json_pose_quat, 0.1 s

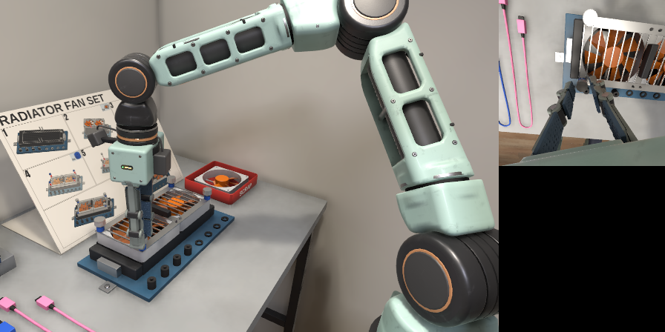R 508 98 105, 0 0 -100, 52 -85 0, 30. Base. Camera 54 441 505, 51 -75 -42, -80 -59 9
{"arm": {"position": [0.508, 0.098, 0.105], "rotation": [0.000, 0.963, 0.271, 0.002], "gripper": 0.030}, "base": [0.000, 0.000, 0.000]}

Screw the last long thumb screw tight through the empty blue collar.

{"arm": {"rotation": [0.000, 0.966, 0.260, 0.002], "gripper": 0.012}}
